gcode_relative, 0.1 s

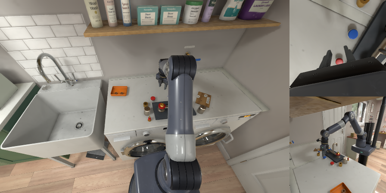R 644 -117 105, 7 -9 -99, -78 -62 0, 42. Camera 19 140 722, 66 -11 -75, -17 -99 0

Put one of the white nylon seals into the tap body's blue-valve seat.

G91 G1 X-5.3 Y-23.5 Z2.6 A-0.1 B0.0 C-2.6 S41.5
